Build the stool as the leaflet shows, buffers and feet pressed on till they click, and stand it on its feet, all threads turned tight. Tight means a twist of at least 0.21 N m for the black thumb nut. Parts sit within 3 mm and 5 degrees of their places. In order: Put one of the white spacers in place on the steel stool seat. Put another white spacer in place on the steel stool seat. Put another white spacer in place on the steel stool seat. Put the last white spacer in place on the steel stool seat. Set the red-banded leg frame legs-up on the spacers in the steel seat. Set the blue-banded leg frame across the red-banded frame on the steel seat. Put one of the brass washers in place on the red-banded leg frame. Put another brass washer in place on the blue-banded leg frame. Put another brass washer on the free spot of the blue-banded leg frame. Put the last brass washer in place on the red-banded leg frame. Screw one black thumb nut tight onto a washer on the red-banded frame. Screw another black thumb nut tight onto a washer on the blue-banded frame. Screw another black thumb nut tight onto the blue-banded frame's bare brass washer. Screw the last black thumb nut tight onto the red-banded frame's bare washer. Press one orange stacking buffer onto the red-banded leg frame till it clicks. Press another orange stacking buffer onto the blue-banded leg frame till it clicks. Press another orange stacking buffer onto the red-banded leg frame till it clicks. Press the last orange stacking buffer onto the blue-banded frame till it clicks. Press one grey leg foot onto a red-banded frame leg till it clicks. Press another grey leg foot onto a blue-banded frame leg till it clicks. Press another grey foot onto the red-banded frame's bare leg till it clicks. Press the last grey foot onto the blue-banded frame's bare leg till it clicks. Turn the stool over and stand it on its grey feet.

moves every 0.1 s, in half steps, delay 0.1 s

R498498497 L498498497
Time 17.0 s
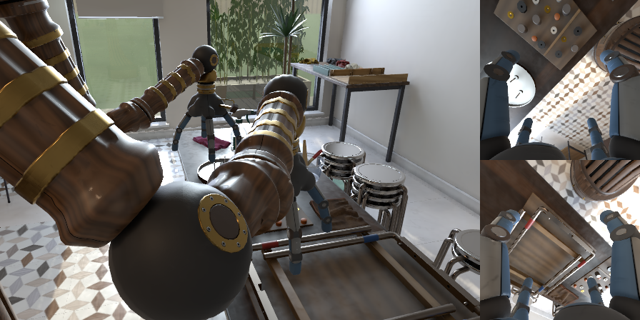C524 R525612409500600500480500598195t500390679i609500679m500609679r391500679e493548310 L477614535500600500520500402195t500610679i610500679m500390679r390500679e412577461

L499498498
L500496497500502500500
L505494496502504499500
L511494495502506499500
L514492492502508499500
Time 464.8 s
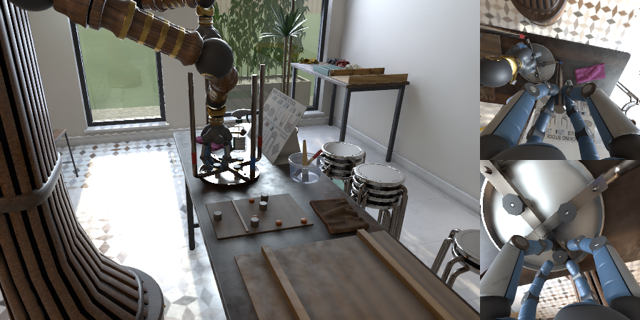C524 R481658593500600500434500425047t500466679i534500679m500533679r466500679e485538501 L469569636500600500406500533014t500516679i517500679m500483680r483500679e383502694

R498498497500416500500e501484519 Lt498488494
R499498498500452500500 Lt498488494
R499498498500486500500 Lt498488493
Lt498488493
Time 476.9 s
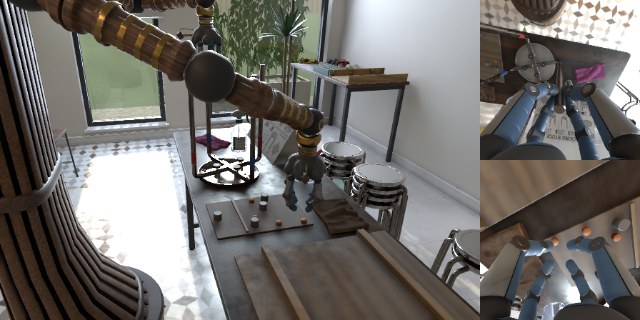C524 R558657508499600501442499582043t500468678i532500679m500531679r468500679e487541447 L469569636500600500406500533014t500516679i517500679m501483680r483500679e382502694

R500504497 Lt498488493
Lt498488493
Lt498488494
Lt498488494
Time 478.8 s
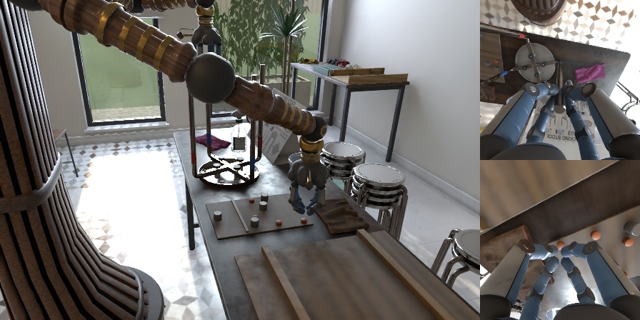C524 R560659508500600500442500581026t500476678i522500677m500522677r478500677e487541448 L469569636500600500406500533014t500516679i517500679m501483680r483500680e382502694

Rm500504502r496500502 Lt498488493
R498508497 Lt498488493
R498524497 Lt498488493r517501490
R497532500 Lt498488493
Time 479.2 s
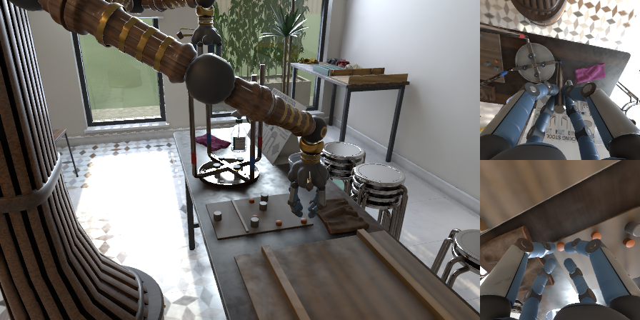C524 R560662508500600500442500581032t500474679i526500678m500526679r474500679e486543450 L469569636500600500406500533014t500516679i517500679m501483680r483500679e382502694

R497530500500500500500 Lt498488493
R499524498 Lt498488493
R499516498 Lt498488494
R496508498 Lt498488494
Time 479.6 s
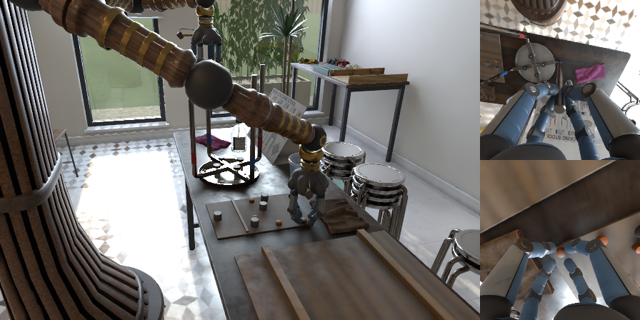C524 R560668508500600500442500581032t500474679i526500678m500526679r474500679e485546453 L469569636500600500406500533014t500516679i517500679m501483680r483500679e382502694

R496502498 Lt498488493
Lt498488493
Lt498488493
Lt498488493
Rt500506500i495500500m500494500r506500500 Lt498488493
R499502498t500511500i489500500m500489500r512500500 Lt498488493
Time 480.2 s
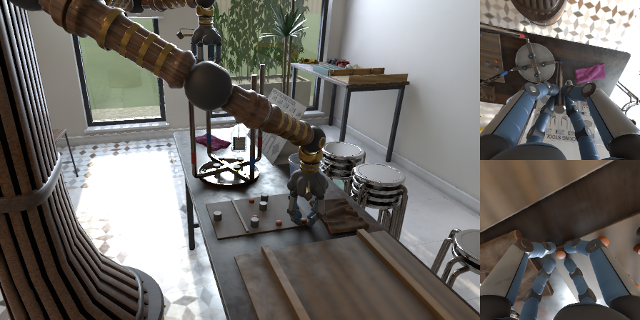C524 R560668508500600500442500581032t500474679i526500679m500526679r474500679e485546454 L469569636500600500406500533014t500516679i517500679m501483680r483500679e382502694

R498502497t500509500i491500500m500491500r509500500 Lt498488493m498518490
R495502496t500503498i494500497m500494497r507500497 Lt498488494
R495502496t500505496i492500495m501491494r509500494 Lt498488494i487500493
Rt500507496i490500494m501488493r511500494 Lt498488494
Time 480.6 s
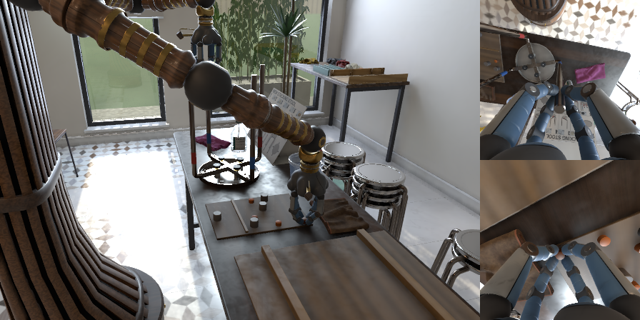C524 R560668508500600500442500581017t500482678i518500678m499518679r482500679e485546454 L469569636500600500406500533014t500516679i517500679m501483680r483500679e382502694

Rm501489494r509500495 Lt498488493
Rm501490495 Lt498488493
Lt498488493
R499492498r508500496 Lt498488493
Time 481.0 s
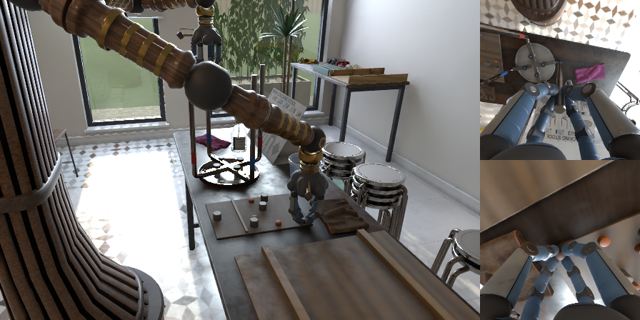C524 R560668508500600500442500581015t500483678i518500678m500518678r483500678e485546454 L469569636500600500406500533014t500516679i517501679m501483680r483500679e382502694

R498482497 Lt498488493
R498468497 Lt498488493
R497456500e511478487 Lt498488493
R479450508e511470475 Lt498488493
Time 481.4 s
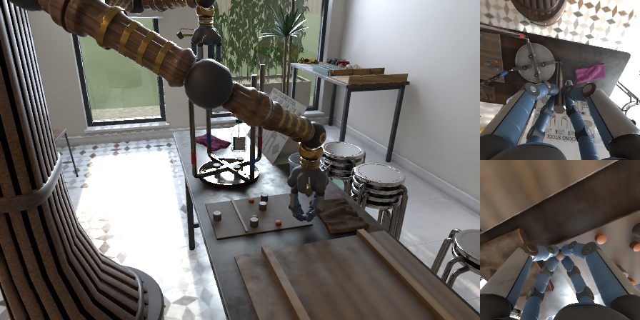C524 R559664508500600500442500581015t500483678i518500678m500518678r483500678e486545451 L469569636500600500406500533014t500516679i517501679m501483680r483500679e382502694

R449450522 Lt498488493
R426460534 Lt498488493
R412474541501502502500 Lt498488493
R407484545e496498484 Lt498488494
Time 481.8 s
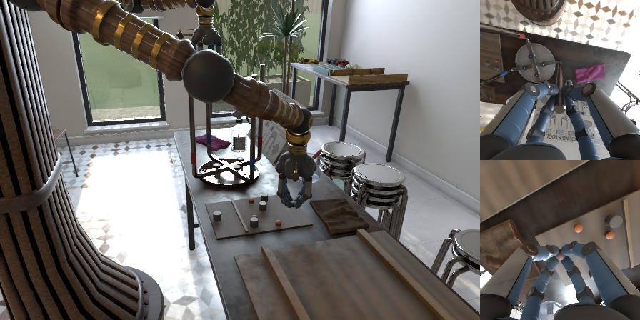C524 R545654515501600500442500582015t500483678i518500678m500518678r483500678e486539440 L469569636500600500406500533014t500516679i517501679m500483680r483500679e382502694

R404488544e497500492 Lt498488494
R406490543e498502497 Lt498488493
R404492544 Lt498487493
R405494546 Lt498487493
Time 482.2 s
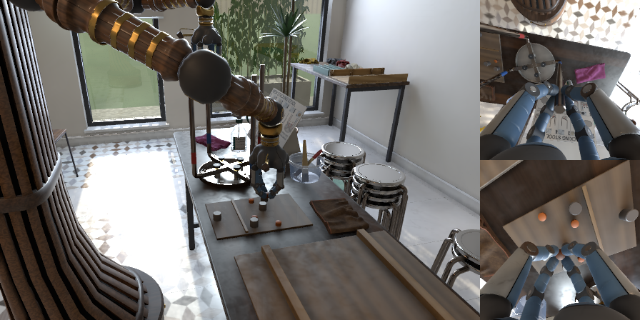C524 R527652524501600500443500582015t500483678i518500678m500518678r483500678e485538437 L469569636500600500406500533014t500516679i517501679m500483680r483500679e382502694

R405494546500502503500t500507496r507499497 Lt498488493
R409494548 Lt498488493
R409494551e501516529 Lt498488493
R410496557e504516539 Lt498488493
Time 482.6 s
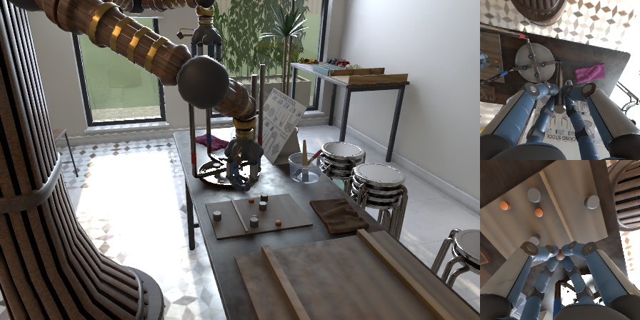C524 R506651534500600500444500583015t500483678i518500678m500518678r483500678e484541439 L469569636500600500406500533014t500516679i517501679m501483680r483500679e383502694

R417496562e503518549 Lt498488493
R430496570e504520561 Lt498488493
R442494581e505520575 Lt498488493
R467496591e506516587 Lt498488493i487499493
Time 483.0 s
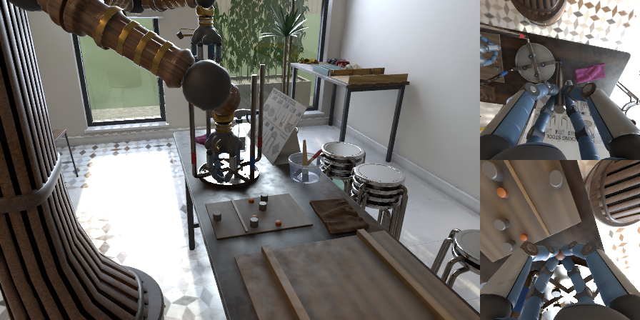C524 R489650550500600500443500582015t500483678i518500678m500518678r483500678e485545449 L469569636500600500406500533014t500516679i517501679m501483680r483500679e383502694

R497496598502496499500t501507496i490501495m501490495e506508597 Lt498488494
R512494599502488499500e507496599 Lt498488494
R517490599503478498500e507488599 Lt498488493r517500491
R520484596504466495500e504480595 Lt498488493
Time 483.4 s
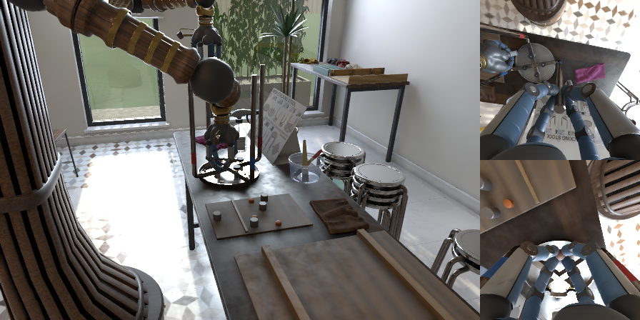C524 R488649572500600500438500579015t500483678i518500678m500518678r483500678e486546470 L469569636500600500406500533014t500516679i517500679m501483680r483500679e383502694

R522478592505454494500e503474589 Lt498488493
R528480591506448491500e499472584 Lt498488493
R536486588507448485500e495474582 Lt498488493
R548496584509452481500e490480576 Lt498488493
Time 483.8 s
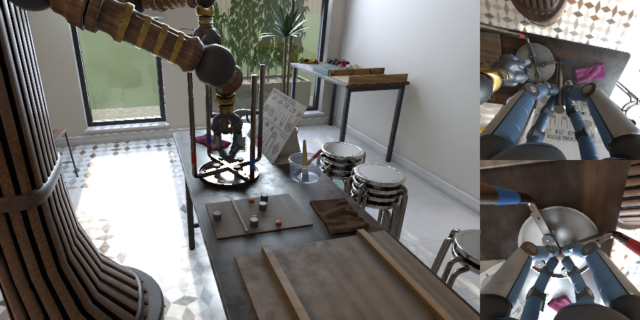C524 R495645596506600504412504548015t500483678i518500678m500518678r483500678e486539495 L469569636500600500406500533014t500516679i517500679m501483680r483500679e383502694

R559508576509456479500e486490567 Lt498488493
R565518567508464480500e478500562 Lt498488494
R569524559507474483500e472508564 Lt498488494
R560526546506484488500e469512557 Lt498488493
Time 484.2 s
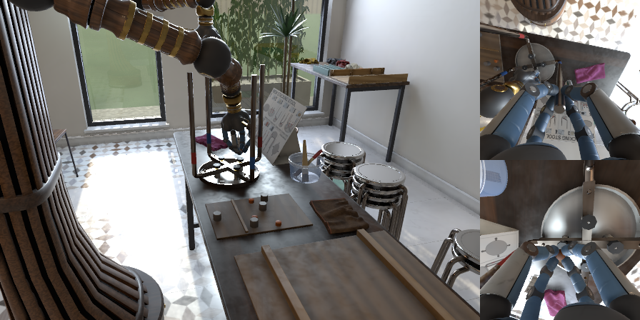C524 R507649611516598511404513525015t500483678i518500678m500518678r483500678e484538506 L469569636500600500406500533014t500516679i517500679m501483680r483500680e383502694

R545524529504492492500t501507496i489501494m501489494 Lt498488493
R528514515 Lt498488493
Lt498488493
R504498495 Lt498488493
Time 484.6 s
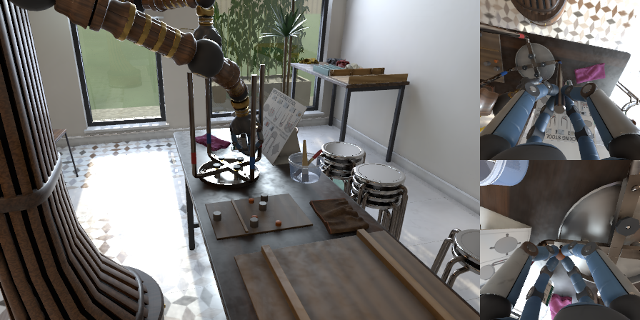C524 R516653618519597513403516520015t500483678i518500678m500518678r483500678e478540517 L469569636500600500406500533013t500516679i517500679m501483680r483500679e383502694

R501498494 Lt498488493
Lt498488493r517501490
Lt498488493
Lt498488493
R499498496 Lt498488494
Lt498488494
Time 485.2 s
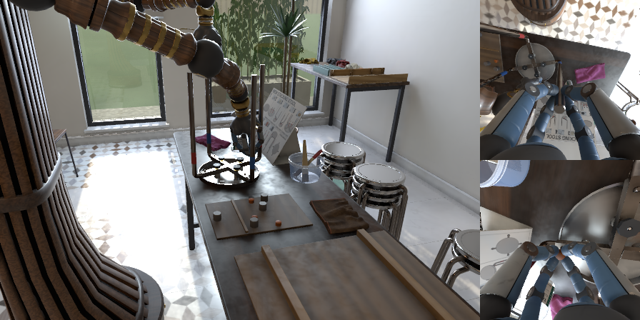C524 R516653618519597514403516520015t500483678i518500678m500518678r483500678e478540516 L469569636500600500406500533014t500516679i517500679m501483680r484500679e383502694

Lt498488493
Lt498488493
Rt501507496r506500496 Lt498488493
R498500497 Lt498488493
R498510497 Lt498488493
R498520497 Lt498488493
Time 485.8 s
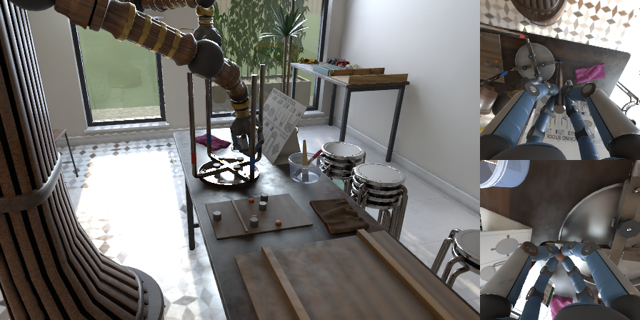C524 R516654618519597514403516520015t500483678i517500678m500518678r482500678e477541516 L469569636500600500406500533014t500516679i517500679m501483680r483500679e383502694

R499518498 Lt498488493
R499512498t501506497i490501495m501491495r504500498 Lt498488493
R500506500t501504498i492501496m501492496r502500499 Lt498488493
R503502500t501504498 Lt498488493
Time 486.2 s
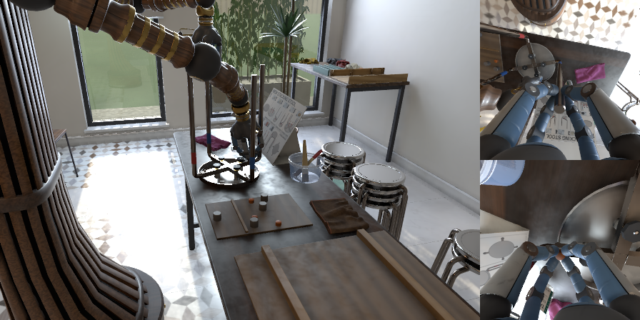C524 R516658618519597514403516520015t500483678i517500678m500518678r482500678e476543518 L469569636500600500406500533014t500516679i517500679m501483680r484500679e383502694

R502500499t501504497 Lt498488493
R500500497t501505497r504499499 Lt498488494
Rt501506497i491500495m502491495r505499498 Lt498488494
R500500497t501507497i490500495m502490495r506499497 Lt498488493
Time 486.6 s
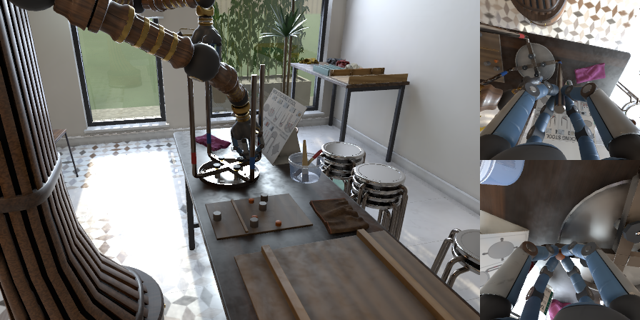C524 R516658618519597514403516520015t500483677i517500678m500518678r482500678e475543518 L469569636500600500406500533014t500516679i517500679m500483680r483500679e383502694

Rt501507496i489501494m502489494r507500496 Lt498488493
Rt501507496r507500497 Lt498488493
Rt501505497i493501496m501493496r504500498 Lt498488493
Rt500501499i498500499m500498499r501500499 Lt498488493
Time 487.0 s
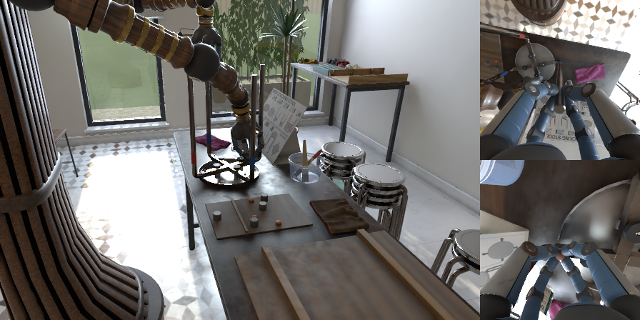C524 R517658618519597514403516520015t500483678i517500677m500518678r482500678e475543518 L469569636500600500406500533013t500516679i517500679m500483680r483500679e383502694

R498496497t500499500i501500500m500501500r499500500 Lt498488493
Rt500499500i501500500m500501500r499500500 Lt498488493
R500492497t500498500i502500500m500502500r498500500 Lt498488493
R499486498t500498500i503500500m500503500r497500500 Lt498488493
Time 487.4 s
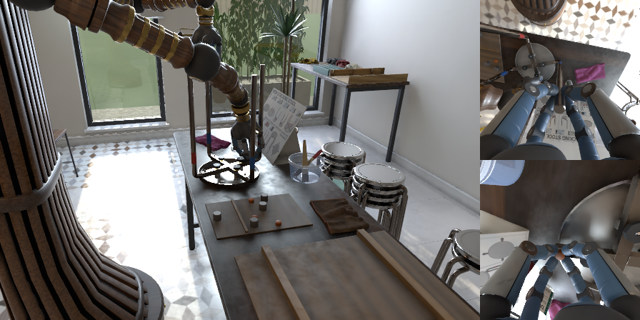C524 R517658618519597514403516520019t500481678i519499678m500519678r480500679e475543518 L469569636500600500406500533014t500516679i517500679m501483680r483500679e383502694

R498480497t500494500i506500500m500506500r494500500 Lt498488493
R498478497i505500501m500505501 Lt498488493
R498480497i504500501m500504501 Lt498488494
R496488498t500498501 Lt498488494
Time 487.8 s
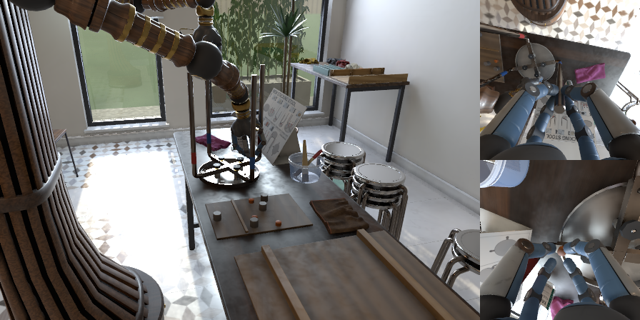C524 R517654618519597514403517520030t500475678i524499678m500525678r475500678e477541516 L469569636500600500406500533014t500516679i517500679m501483680r483500679e383502694

Lt498488493i486500493
Ri501501500r499500500 Lt498488493
Lt498488493
Rt500504500i497500500m500498500r503500500 Lt498488493i486500492
R499496496t500505500i496500500m500496500r504500500 Lt498488493
Rt500505500r504500500 Lt498488493
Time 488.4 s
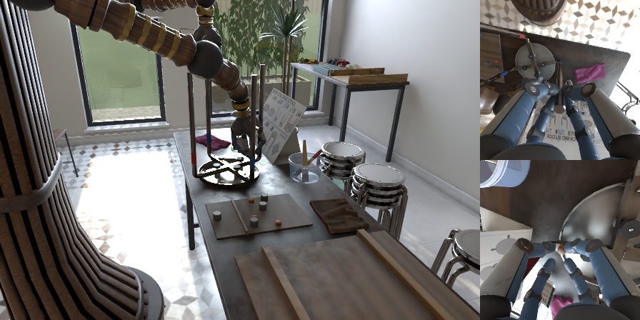C524 R517654618519597514403516520029t500476679i524500679m500525679r475500679e477541516 L469569636500600500406500533014t500516679i517500679m501483680r483500679e383502694

R499496498t500505500i496500500m500496500r505500500 Lt498488493
Rt500505500i496500500m500496500r505500500 Lt498488493
Rt500505500i496500500m500496500r505500500 Lt498488493
Rt500505500i495500500m500495500r505500500 Lt498488493
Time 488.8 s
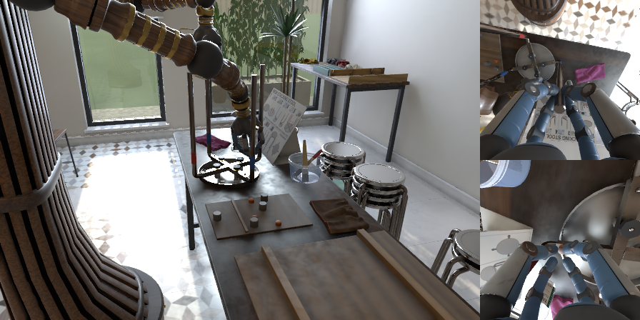C524 R517654618519597514403516520018t500483679i520500679m500520679r481500679e477541516 L469569636500600500406500533014t500516679i517501679m501483680r483500679e383502694

Rt500506500i495500500m500495500r505500500 Lt498488494
R498500497t500506500i495500500m500495500r505500500 Lt498488494
R498506497t500506500i495500500m500495500r506500500 Lt498488493
R496512495t500506500i495500500m500495500r506500500 Lt498488493
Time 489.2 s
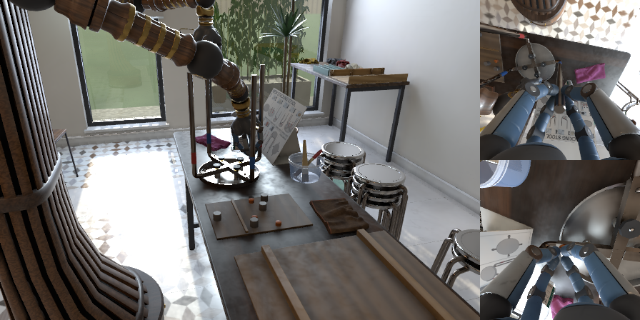C524 R517654618519597514403517520007t500489679i515500679m500515679r486500679e477541516 L469569636500600500406500533014t500516679i517501679m500483680r483500679e383502694

R496512495t500505499i494500500m500494500r507500499 Lt498488493
R496512498i493499499m500499499r507499498 Lt498488493
R498514497t500514492i484500490m500485491r518499489 Lt498488493
R498520497t500531478i462500469m500462470r540499468e487506519 Lt498487493i485500492m499519489
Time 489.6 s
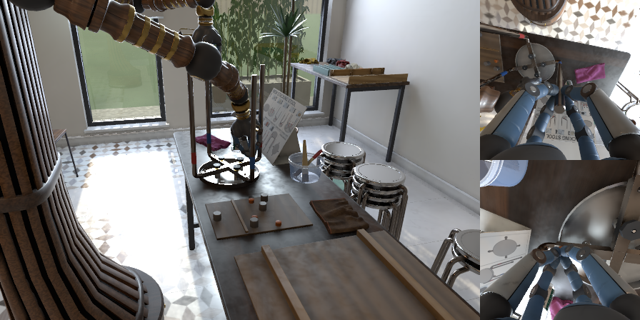C524 R516656618519597514403516520002t500490681i512500681m500512680r488501681e476542517 L469569636500600500406500533014t500516679i517500679m500483680r483500679e383502694

R499524498t500544462i447500444m501447446r555499442 Lt498486492i483500490m499521488r520500489
R500524497t500545458i444500438m501444439r557499435 Lt498484491i481500489m498523486r521501487
R500526497 Lt498484490i480500487m498524485r522501486
R500522497 Lt498484490i480500488
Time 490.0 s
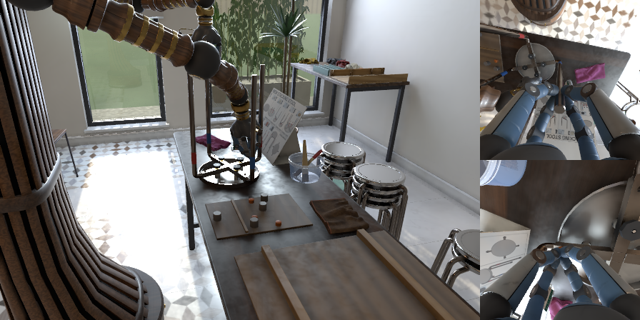C524 R516656618519597514403516520000t500492680i511500679m499512679r489501680e476542518 L469569636500600500406500533013t500516679i517500679m500483680r483500679e383502694

R500510497 Lt498484490
R500498497 Lt498484491r522501487
R500496497 Lt498486493i484500491m499521488r519501490
Lt498488493i486500492m499519490r517500491
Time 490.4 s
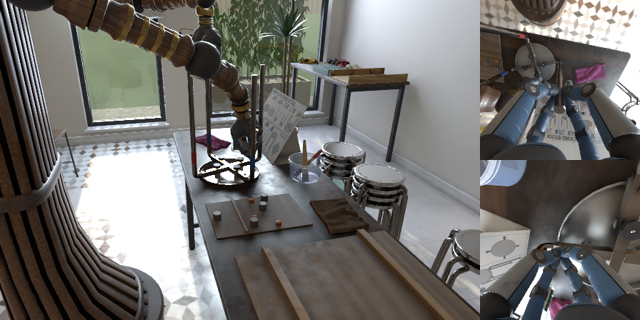C524 R516656618519597513403516520000t500493680i511500679m499512679r489501680e476542518 L469569636500600500406500533013t500516679i517500678m500483679r484500679e383502694

Lt498486492i483499491m499521488r519500489
Lt498487493i485499492m499519489r518500490
Rt500544460i445500440m501445441r556499438 Lt498488494i487500493m499518490r517501491
Rt500530474i459500461m501458461r543499459 Lt498488494
R499494498t500500494i489500488m501489488r511499487 Lt498488493
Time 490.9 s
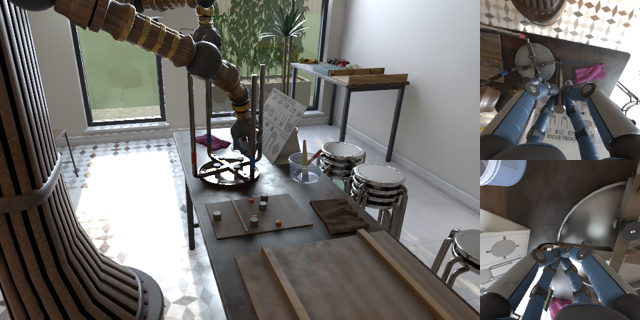C524 R516656618519597513403516520000t500493680i511500679m499512679r489501680e477542517 L469569636500600500406500533013t500516679i517500679m501483680r483500679e383502694

Rt500483499i512500499m501512499r487499498 Lt498488493
R498490497t500483501i515500501m501516501r485500500 Lt498488493
R493474493i513500503m500514504 Lt498488493
R478460484500502500500r493500502 Lt498488493
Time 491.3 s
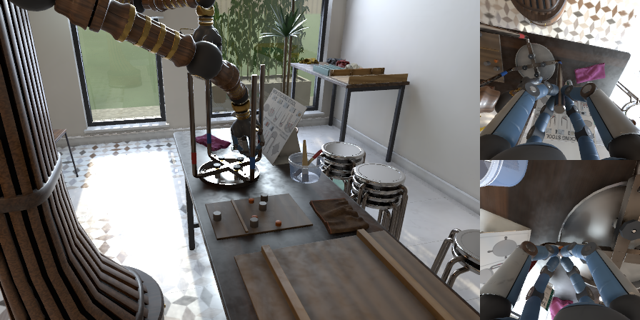C524 R516655618519597514403516520026t500477679i522500678m500522677r478500678e478541516 L469569636500600500406500533013t500516679i517500679m501483680r483500680e383502694

R455460461498508504500 Lt498488493
R430474440498514511500e530492442 Lt498488493
R421490428496524515500 Lt498488493
R426502420494532519500 Lt498488493
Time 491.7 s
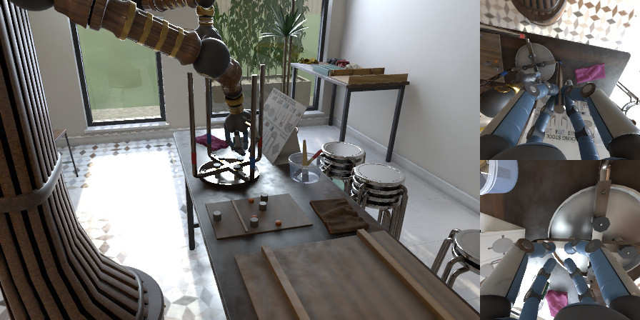C524 R507648610517598512404514526031t500475679i526500679m500525679r475500679e484538506 L469569636500600500406500533014t500516679i517500679m501483680r483500680e383502694

R434508415492540520500 Lt498488493
R446506408492548520500e503524436 Lt498488493
R459504406494554516500e503522429 Lt498488493
R473502404497556512500e500524421 Lt498488493
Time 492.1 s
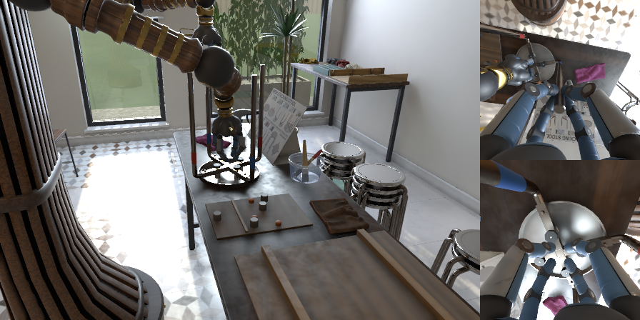C524 R493649592507600505415503553031t500475679i526500679m500526679r475500679e486543490 L469569636500600500406500533014t500516679i517500679m501483680r483500680e383502694

R478502398495548511500e497522414 Lt498488494
R479500392496538508500e495516407 Lt498488494
R479502389496524505500e493510404 Lt498488493
R485502390497512502500e493502404 Lt498488493
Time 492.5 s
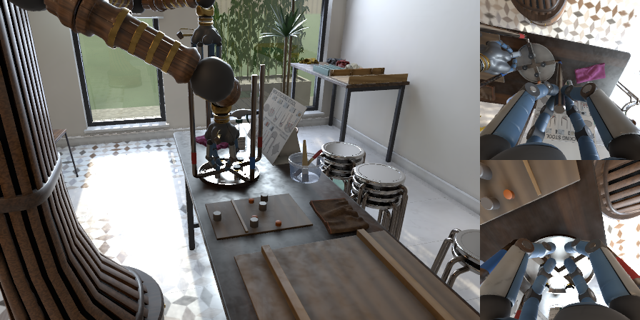C524 R488649569501600502440499580031t500475679i526500679m500526679r475500679e486547469 L469569636500600500406500533014t500516679i517500679m501483680r483500680e383502694

R505502393e492494407 Lt498488493
R529502396e493486414 Lt498488493
R550502402e492480424 Lt498488493
R565502412498498501500e494476437 Lt498488493
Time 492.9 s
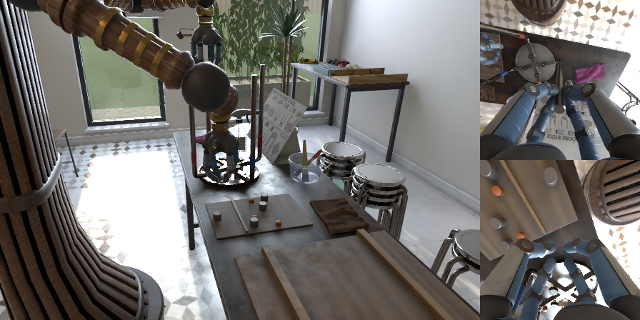C524 R489649546501600501444500583031t500475679i526500679m500526679r475500679e484545447 L469569636500600500406500533014t500516679i517500679m501483680r483500680e383502694

R573504420e497476451 Lt498488493
R580502426 Lt498488493r517500490
R582502429 Lt498488493
R584504432500498500500 Lt498488494
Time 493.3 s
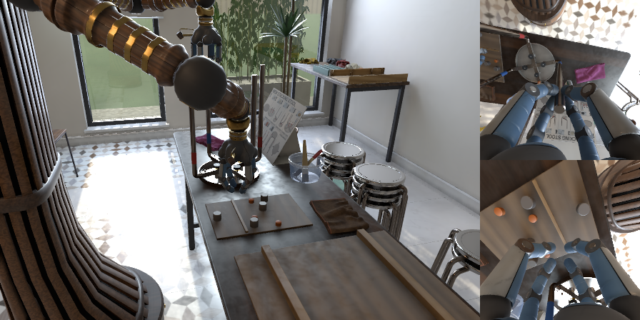C524 R505650528500600500443500582031t500475679i526500679m500526679r475500679e483540434 L469569636500600500406500533014t500516679i517500679m501483680r483500680e383502694

R585504434 Lt498488494
R585506434e501490492 Lt498488494
R580514437e504490499 Lt498488493
R572520443 Lt498488493
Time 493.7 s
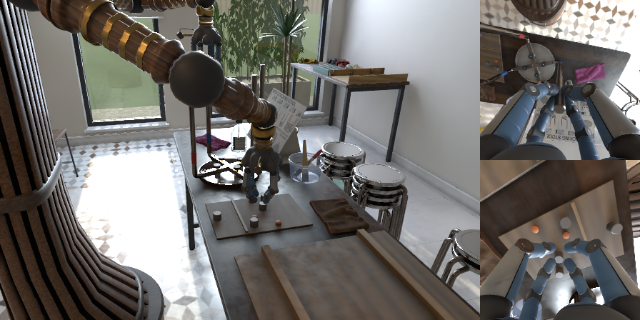C524 R527652512500600500442499582031t500475679i526500679m500526679r475500679e482537428 L469569636500600500406500533014t500516679i517500679m501483680r483500679e383502694

R553524457 Lt498488493
R531524475 Lt498488493
R512516489499498498500 Lt498488493
Lt498488493
